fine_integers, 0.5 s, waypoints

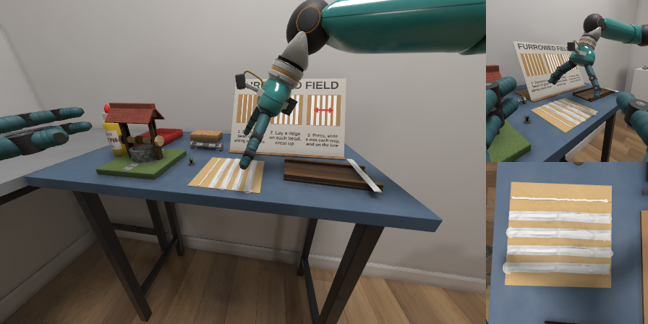R 544 -50 864, 12 41 -90, 98 -19 4, 126, tips 0 -91 135, 12 89 137, -12 90 136. L 427 207 940, 47 -87 13, -88 -47 -1, 99, tips 0 59 146, 12 -58 147, -12 -57 147. Base. Head -5 25. Camera 193 -8 989, 90 -8 -42, -9 -100 0
54382,-5045,86374,-21869,-18162,-5283,12610,0,-9120,13524,1151,8942,13677,-1152,8983,13589,42737,20733,94023,14369,-8679,16492,9947,0,5907,14562,1152,-5759,14695,-1151,-5740,14677,0,0,0,-918,4336

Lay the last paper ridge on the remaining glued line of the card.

50005,-24944,86421,-22193,-17878,-5180,12610,0,-9123,13521,1152,8975,13658,-1151,9063,13621,42734,20719,94030,14374,-8681,16492,9977,0,5868,14548,1151,-5790,14691,-1152,-5771,14673,-27,-9,-2,-914,4334
